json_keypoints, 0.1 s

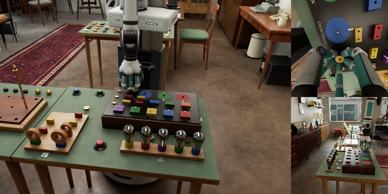R 371 97 95, 0 0 -100, 60 -80 0, 25, tips 0 -21 145, 20 -7 145, 12 16 146, -12 16 146, -20 -7 144. Base. Camera 1265 424 633, -82 -23 -53, -29 96 3
{"arm": {"points": [370.7, 97.1, 214.8, 357.5, 114.8, 94.8, 384.3, 79.1, 94.9], "thumb": [0.0, -20.7, 144.5], "index": [20.0, -6.8, 145.2], "middle": [11.9, 16.3, 145.8], "ring": [-11.6, 16.2, 145.7], "little": [-20.1, -6.5, 144.4]}, "base": [0.0, 0.0, 0.000]}

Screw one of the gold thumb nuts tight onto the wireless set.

{"arm": {"points": [370.5, 97.1, 215.0, 350.7, 106.8, 95.0, 390.7, 87.2, 95.1], "thumb": [0.0, -20.3, 144.6], "index": [19.9, -7.1, 144.7], "middle": [11.9, 15.6, 145.6], "ring": [-11.8, 16.2, 145.7], "little": [-20.2, -6.5, 144.4]}}
